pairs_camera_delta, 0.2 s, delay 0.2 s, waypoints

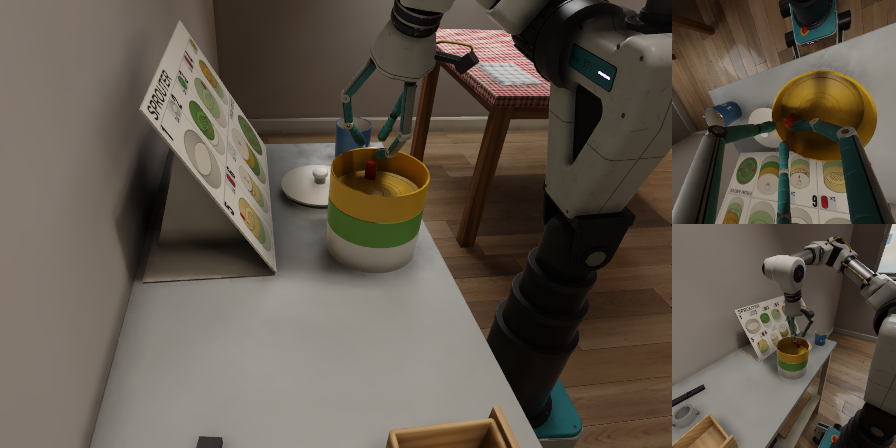R 61 -128 738, -16 56 81, -62 58 -53, 29, tips 0 -20 199, 18 11 200, -18 10 199. Camera 1336, 6 -81 -58

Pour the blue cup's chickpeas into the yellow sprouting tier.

position x=+2 y=-23 z=-10 grip=+17 thumb thumb_x=+0 thumb_y=-11 thumb_z=+0 index index_x=+9 index_y=+5 index_z=+0 middle middle_x=-9 middle_y=+5 middle_z=+0
